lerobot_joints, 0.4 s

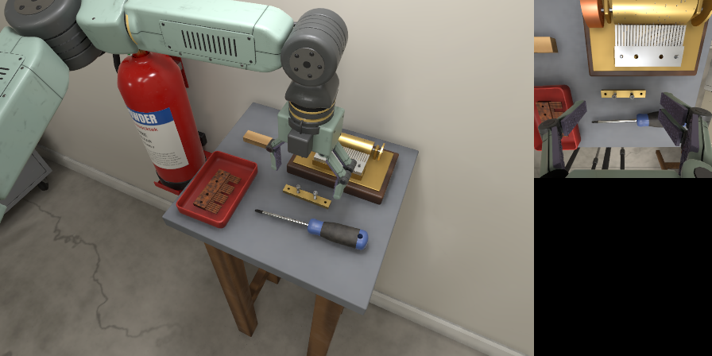R joints 4 105 88 102 75 89 -82, 505 -417 66, 1 0 -100, -40 -92 0, 108. Torso joints 616. Base. Camera 116 -397 547, 62 8 -78, 7 -100 -5
{"j1.pos": 4.2, "j2.pos": 105.0, "j3.pos": 87.9, "j4.pos": 101.6, "j5.pos": 75.3, "j6.pos": 89.0, "j7.pos": -82.5, "grip.pos": 90, "t1.pos": 615.7, "forward.pos": 0.0, "left.pos": 0.0, "turn_left.pos": 0.0}

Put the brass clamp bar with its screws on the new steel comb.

{"j1.pos": 4.3, "j2.pos": 104.2, "j3.pos": 88.9, "j4.pos": 101.9, "j5.pos": 75.8, "j6.pos": 88.3, "j7.pos": -82.7, "grip.pos": 90, "t1.pos": 615.7, "forward.pos": 0.0, "left.pos": 0.0, "turn_left.pos": 0.0}
